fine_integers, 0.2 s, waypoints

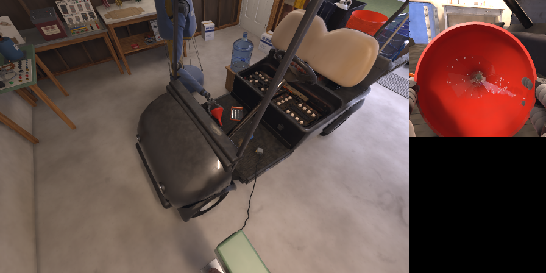R 586 -958 381, 52 -84 -14, -85 -52 -3, 142, tips 0 -93 175, 15 73 179, -15 69 180. Base. Camera 682 -2354 1822, -9 58 -81, 99 16 0
58594,-95771,38102,17265,-9981,15186,14192,0,-9316,17544,1517,7342,17941,-1517,6911,17985,0,0,0

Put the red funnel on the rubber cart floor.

58316,-95868,37685,17284,-9816,14986,14060,0,-9373,17588,1517,7345,17941,-1517,6832,18109,-3,-8,-2
